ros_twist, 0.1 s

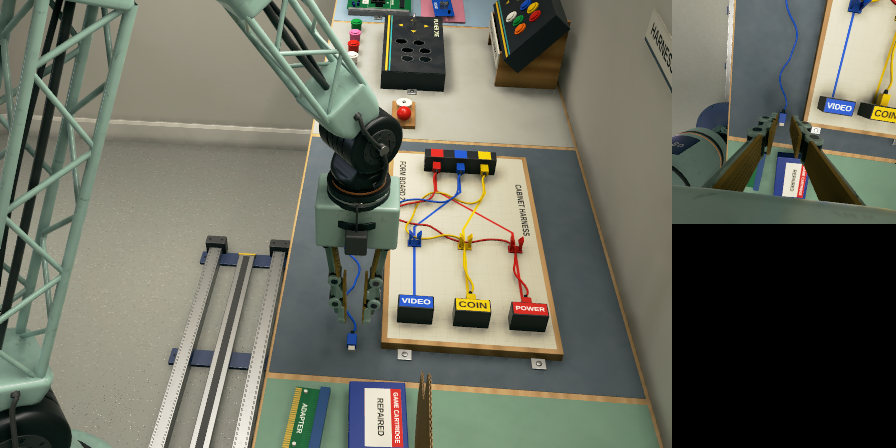R 365 -418 83, 0 0 -100, 2 -100 0, 26. Base. Camera -483 -445 978, 76 5 -65, 8 -100 1

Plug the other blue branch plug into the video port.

twist: {linear: {x: 0.003, y: 0.004, z: -0.069}, angular: {x: 0.00, y: 0.00, z: 0.00}}
gripper: {position: 0.026}
cmd_vel: {linear: {x: 0.000, y: 0.000}, angular: {z: 0.00}}
